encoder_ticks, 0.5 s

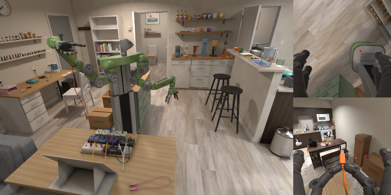R joints 75 89 51 6 122 -117 95, 444 -577 1629, 97 22 -14, 22 -98 0, 126, tips 18 -84 143, 18 82 143, -18 10 146, -18 -8 146. L joints 34 -39 94 63 74 -163 130, 363 384 945, 0 0 -100, 0 -100 0, 126, tips 18 74 147, 18 -74 147, -18 -74 147, -18 74 147. Torso joints 698. Base. Camera 1559 -809 1775, -74 52 -43, 59 81 -4
2897,3062,2623,2122,3442,716,3134,126,18,-84,143,18,82,143,-18,10,146,-18,-8,146,2431,1603,3114,2768,2886,190,3526,126,18,74,147,18,-74,147,-18,-74,147,-18,74,147,698,0,0,2048

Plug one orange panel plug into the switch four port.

2895,3061,2625,2122,3440,716,3135,126,18,-84,143,18,82,143,-18,-6,138,-18,7,138,2432,1607,3112,2766,2886,190,3525,126,18,74,147,18,-74,147,-18,-74,147,-18,74,147,698,-92,-125,2048
